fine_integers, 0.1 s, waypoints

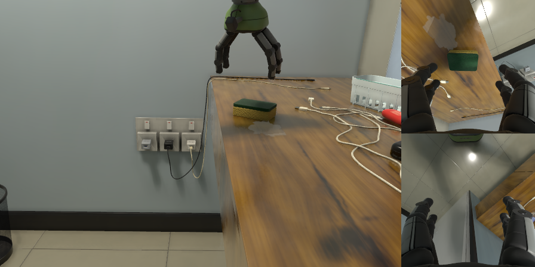R 661 17 296, 0 0 -100, 0 100 0, 126, tips 18 -74 147, 18 74 147, -18 74 147, -18 -74 147. L 301 779 121, -5 21 -98, -97 -24 0, 115, tips 18 66 146, 18 -66 146, -18 -66 146, -18 66 147. Camera 773 138 246, -65 67 -35, 71 70 2
66097,1653,29592,11,-31392,29,12610,1842,-7381,14668,1842,7363,14674,-1842,7363,14674,-1842,-7363,14674,30105,77948,12077,-23582,18418,2553,11505,1844,6554,14632,1842,-6551,14616,-1842,-6576,14614,-1842,6581,14651

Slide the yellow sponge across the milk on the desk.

66103,1755,29591,13,-31409,10,12610,1842,-7381,14668,1842,7362,14674,-1842,7362,14675,-1842,-7362,14675,29746,76919,13970,-23737,18397,2443,11514,1843,6500,14650,1842,-6634,14621,-1842,-6637,14619,-1842,6553,14721
